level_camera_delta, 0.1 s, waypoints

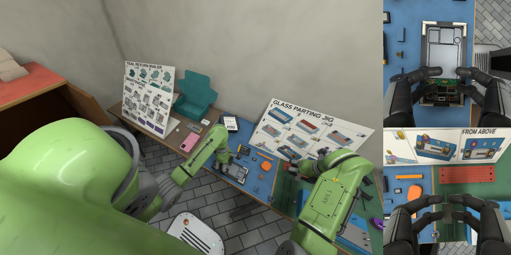R 495 586 222, 21 94 27, 83 -3 -56, 8, tips 18 -14 129, 18 10 128, -18 15 131, -18 -15 131. L 188 676 291, 29 94 -18, -53 0 -85, 21, tips 18 21 130, 18 -16 129, -18 -25 131, -18 25 131. Base. Camera 696, 0 76 65, 100 0 0

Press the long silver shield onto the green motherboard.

R500500501500501500499t500501502i500500501m500495497r500505497 L500501500499501499501t500500500i500500500m500507498r500492498 B500500500
